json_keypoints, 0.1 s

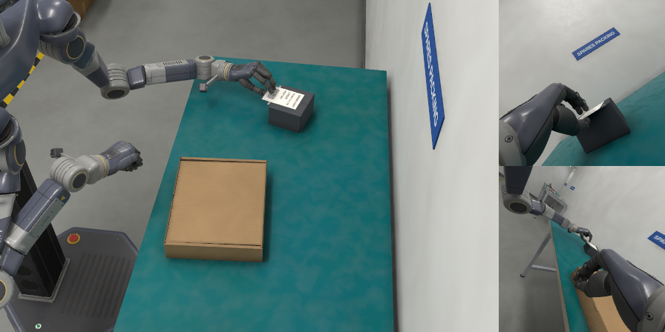R 299 -11 133, 20 36 -91, 45 79 41, 0, tips 15 42 124, 24 50 126, 6 50 125, -10 41 60, -21 40 55. L 628 406 82, 82 -26 -50, -48 15 -87, 12, tips 15 -34 125, 24 -60 126, 6 -61 126, -10 -40 66, -21 -39 60. Base. Camera 755 -1046 1295, -9 68 -73, 99 13 0
{"right": {"points": [274.9, -53.5, 242.0, 294.6, -18.7, 128.4, 303.6, -2.9, 136.6], "thumb": [15.0, 41.5, 124.4], "index": [23.5, 50.3, 125.5], "middle": [6.0, 49.9, 124.9], "ring": [-9.5, 41.3, 60.4], "little": [-21.4, 40.1, 55.3]}, "left": {"points": [528.7, 437.3, 142.2, 620.0, 408.0, 68.4, 635.3, 403.1, 96.0], "thumb": [14.9, -33.6, 124.8], "index": [23.5, -59.9, 125.8], "middle": [6.0, -61.1, 125.6], "ring": [-9.6, -40.2, 66.4], "little": [-21.4, -39.3, 59.8]}, "base": [0.0, 0.0, 0.000]}

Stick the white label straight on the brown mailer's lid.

{"right": {"points": [274.9, -53.5, 242.0, 294.5, -18.8, 128.3, 303.6, -2.7, 136.6], "thumb": [15.1, 44.8, 123.6], "index": [22.7, 48.4, 125.1], "middle": [5.6, 47.9, 124.6], "ring": [-9.6, 41.3, 59.9], "little": [-21.1, 39.9, 55.9]}, "left": {"points": [529.8, 436.7, 146.3, 623.4, 406.7, 76.5, 634.1, 403.3, 96.0], "thumb": [14.9, -38.6, 124.8], "index": [23.5, -53.9, 125.8], "middle": [6.0, -56.7, 125.8], "ring": [-9.6, -40.2, 66.5], "little": [-21.2, -39.3, 60.2]}, "base": [0.1, 0.0, 0.000]}
